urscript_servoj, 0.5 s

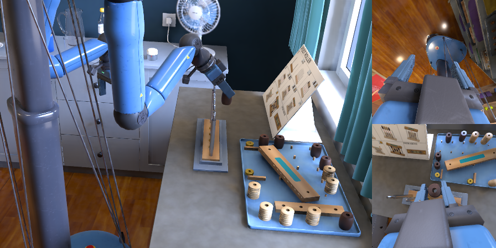R joints -17 -4 126 -25 -90 33, 498 -188 232, 59 -26 -76, -40 -92 1, 37. L joints 6 -29 132 0 -103 0, 256 233 107, 0 0 -100, 10 -100 0, 94. Torso joints 785. Base. Camera -476 -1188 832, 55 69 -47, 80 -60 4
servoj([-0.2937, -0.0700, 2.2050, -0.4350, -1.5680, 0.5712]) # right
rq_move(156) # right
servoj([0.1035, -0.4996, 2.3019, 0.0039, -1.8009, -0.0027]) # left
rq_move(0) # left
set_torso([0.785])
set_base([0.000, 0.000, 0.0000])

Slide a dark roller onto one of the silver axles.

servoj([-0.5601, 0.2030, 1.9310, -0.6868, -1.8123, 0.9744]) # right
rq_move(182) # right
servoj([0.0995, -0.5012, 2.3035, 0.0037, -1.8004, 0.0012]) # left
set_base([0.000, 0.000, 0.0001])
